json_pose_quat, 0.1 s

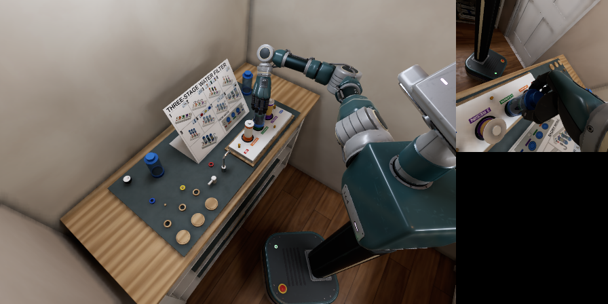R 236 -554 184, 1 1 -100, 18 98 1, 49, tips 15 15 124, 21 76 126, 4 81 125, -12 75 121, -28 75 109. Base. Camera 429 215 954, -2 -57 -82, -100 5 0
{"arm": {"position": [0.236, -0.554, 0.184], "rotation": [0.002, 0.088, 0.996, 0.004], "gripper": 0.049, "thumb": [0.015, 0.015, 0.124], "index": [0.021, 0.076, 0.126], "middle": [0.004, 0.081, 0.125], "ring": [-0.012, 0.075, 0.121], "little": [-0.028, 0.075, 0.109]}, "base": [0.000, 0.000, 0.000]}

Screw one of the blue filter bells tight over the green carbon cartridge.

{"arm": {"position": [0.236, -0.554, 0.175], "rotation": [0.003, 0.088, 0.996, 0.003], "gripper": 0.034, "thumb": [0.015, 0.039, 0.119], "index": [0.021, 0.064, 0.123], "middle": [0.004, 0.074, 0.124], "ring": [-0.012, 0.071, 0.120]}}
